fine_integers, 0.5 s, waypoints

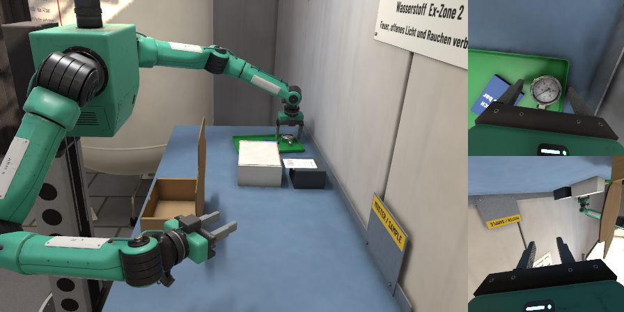R 453 -453 178, 70 71 -5, -71 70 0, 44. L 739 496 29, -2 17 -98, 100 8 -1, 93. Base. Camera 466 -1161 647, 1 92 -40, 100 -1 2
45343,-45305,17779,-6344,15251,6116,4394,73926,49584,2880,-20410,-22067,-1719,9277,0,0,0

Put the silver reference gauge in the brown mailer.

45364,-45303,17767,-6343,15249,6115,4394,74046,49567,2876,-20419,-22065,-1731,5877,2,-2,1
